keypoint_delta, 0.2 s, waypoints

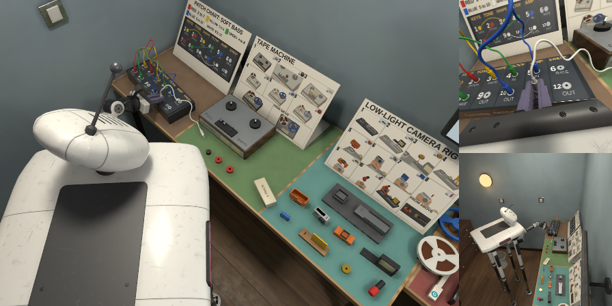R -318 1053 1047, 66 40 63, 69 0 -72, 10. Base. Camera 1129, -1 82 58, 100 1 0

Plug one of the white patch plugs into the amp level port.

R501500501490504510509504490 B500500500
